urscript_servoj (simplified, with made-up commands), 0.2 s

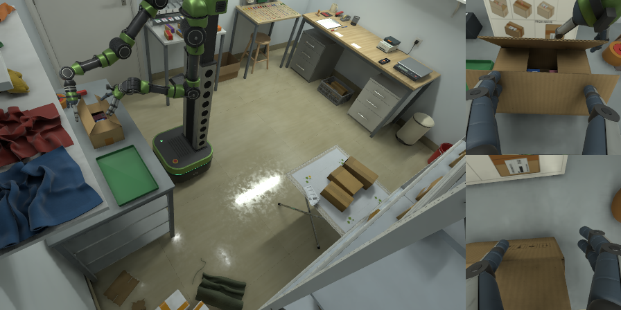R joints -9 40 46 40 -72 87, 734 -55 118, 21 0 -98, -1 -100 0, 112, tips 0 -65 146, 12 64 147, -12 63 147. L joints -18 -7 113 32 -57 80, 563 47 188, 75 0 -66, -5 -100 -5, 126, tips 0 75 145, 12 -74 147, -12 -74 147. Torso joints 715. Base. Camera 788 1367 1333, -47 -43 -77, -80 58 16
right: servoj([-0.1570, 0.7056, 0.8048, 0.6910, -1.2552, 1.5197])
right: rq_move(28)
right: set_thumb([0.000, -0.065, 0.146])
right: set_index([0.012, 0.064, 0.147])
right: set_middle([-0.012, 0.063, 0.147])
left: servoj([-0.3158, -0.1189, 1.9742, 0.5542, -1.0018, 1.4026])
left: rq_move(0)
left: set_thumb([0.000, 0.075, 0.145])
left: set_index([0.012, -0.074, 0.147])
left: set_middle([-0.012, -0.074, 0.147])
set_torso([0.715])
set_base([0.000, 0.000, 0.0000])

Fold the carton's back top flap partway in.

right: servoj([-0.0824, 0.6656, 0.8971, 0.6993, -1.3031, 1.4605])
right: rq_move(66)
right: set_thumb([0.000, -0.055, 0.146])
right: set_index([0.012, 0.053, 0.147])
right: set_middle([-0.012, 0.053, 0.147])
left: servoj([-0.2750, -0.1660, 1.9530, 0.7659, -0.8808, 1.0448])
left: set_thumb([0.000, 0.076, 0.145])
set_base([0.000, 0.000, -0.0003])
